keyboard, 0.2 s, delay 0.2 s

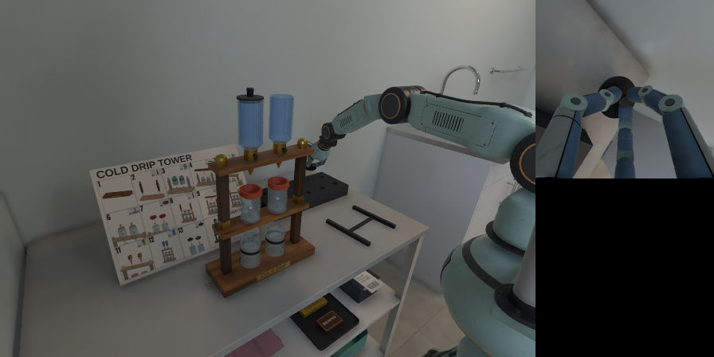R 214 502 1255, -21 79 58, 68 -31 67, 10, tips 0 -13 146, 10 6 146, -12 8 147. Base. Camera 568, 1 42 91, 100 -3 0

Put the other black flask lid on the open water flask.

> a13 r38 s24 q1 x10 thumb 0 2 0 index -2 -1 -2 middle 2 -2 -2
